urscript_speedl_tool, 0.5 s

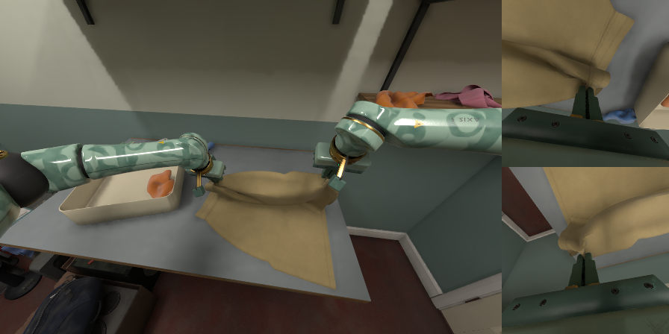R 219 325 356, 9 91 41, -97 0 23, 2. L -130 427 438, 11 90 43, -98 1 22, 3. Base. Head 0 40. Camera 553, 0 64 77, 100 0 0

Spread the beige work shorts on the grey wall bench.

speedl(in_tool([0.114, -0.001, 0.034, 0.03, -0.01, 0.06]), a=5) # right
rq_move(255) # right
speedl(in_tool([0.052, 0.001, 0.014, 0.02, -0.07, 0.04]), a=5) # left
rq_move(255) # left
set_base([0.000, 0.000, 0.000])
set_head([0.00, 0.00])
